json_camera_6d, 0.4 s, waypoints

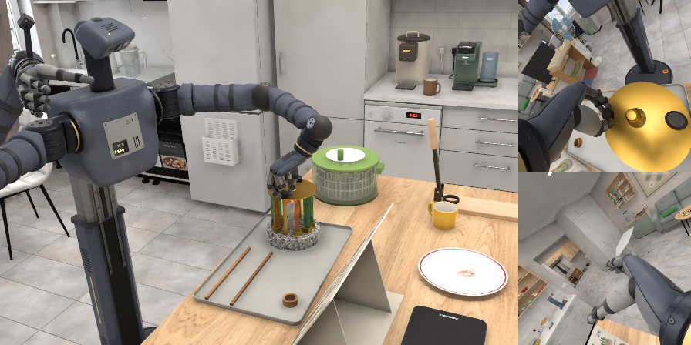R -355 -160 976, 93 22 -31, -37 35 -86, 96, tips 15 -12 123, 21 106 124, 4 106 125, -13 107 122, -28 104 102. L 74 58 1563, 5 92 39, 99 -10 9, 18, tips 16 -30 125, 24 -63 125, 6 -63 126, -10 -43 56, -22 -42 51. Camera 866, -6 -92 -40
{"right": {"position": [-0.355, -0.160, 0.976], "rotation": [0.083, -0.912, -0.401, -0.370, 0.346, -0.862], "gripper": 0.096, "thumb": [0.015, -0.012, 0.123], "index": [0.021, 0.106, 0.124], "middle": [0.004, 0.106, 0.125], "ring": [-0.013, 0.107, 0.122], "little": [-0.028, 0.104, 0.102]}, "left": {"position": [0.074, 0.058, 1.563], "rotation": [-0.124, -0.379, 0.917, 0.991, -0.098, 0.093], "gripper": 0.018, "thumb": [0.016, -0.030, 0.125], "index": [0.024, -0.063, 0.125], "middle": [0.006, -0.063, 0.126], "ring": [-0.010, -0.043, 0.056], "little": [-0.022, -0.042, 0.051]}}

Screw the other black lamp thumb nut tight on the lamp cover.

{"right": {"position": [-0.356, -0.161, 0.976], "rotation": [0.083, -0.912, -0.402, -0.370, 0.346, -0.862], "gripper": 0.096, "thumb": [0.015, -0.012, 0.123], "index": [0.021, 0.106, 0.124], "middle": [0.004, 0.106, 0.125], "ring": [-0.013, 0.107, 0.122], "little": [-0.028, 0.104, 0.102]}, "left": {"position": [0.073, 0.057, 1.563], "rotation": [-0.010, -0.395, 0.918, 0.998, -0.055, -0.012], "gripper": 0.003, "thumb": [0.014, -0.039, 0.122], "index": [0.023, -0.058, 0.124], "middle": [0.006, -0.059, 0.124], "ring": [-0.010, -0.042, 0.056], "little": [-0.022, -0.042, 0.051]}}
